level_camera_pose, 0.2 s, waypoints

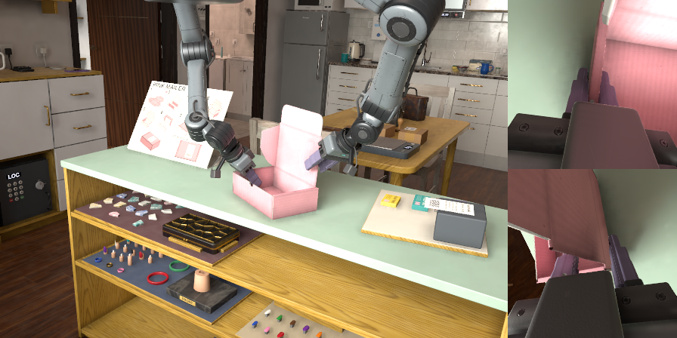R 191 377 1247, -50 67 55, 85 24 47, 42. L 22 481 1390, 53 78 33, 49 4 -87, 14. Base. Camera 509, 1 30 95, 100 -4 0
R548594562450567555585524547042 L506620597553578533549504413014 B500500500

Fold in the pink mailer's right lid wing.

R549594560451567556585523547042 L506621598553577536549507413004
